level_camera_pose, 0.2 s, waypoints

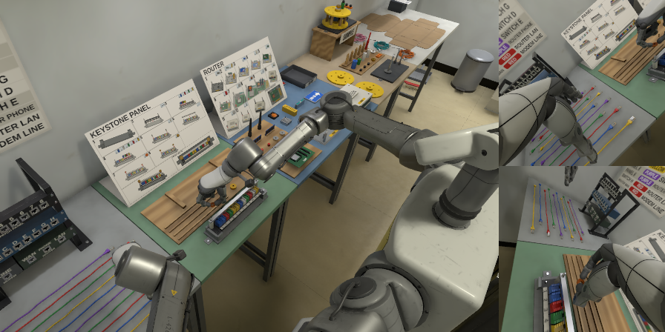R -80 885 700, 0 100 0, -98 0 -21, 2, tips 18 38 122, 19 65 123, 7 48 72, -11 45 64. L -235 803 407, 1 100 0, 62 0 -78, 104, tips 9 10 133, 25 -112 135, 6 -113 135, -11 -113 131. Base. Camera 995, 3 71 71, 100 -5 0
R480721425500600500402500479002t500500500i500500500m500500500r500500500 L441701352501600500562500422104t500500500i500500500m500500500r500500500 B500500500

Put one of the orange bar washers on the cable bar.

R480721424501600500401501489000t500504499i500497498 L441701352500600500562499422104
